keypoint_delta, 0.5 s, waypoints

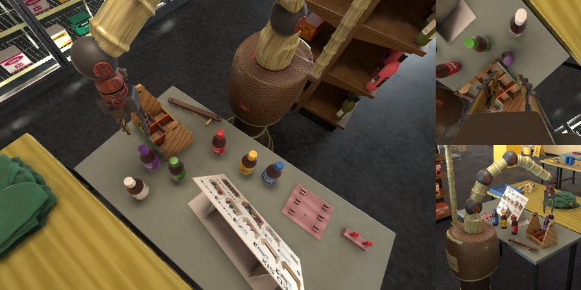R -231 574 335, 1 100 0, -99 1 -12, 46. Base. Camera 812, 6 89 44, 100 -6 0

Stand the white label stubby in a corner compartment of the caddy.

R487481409492500524508499475 B500500500
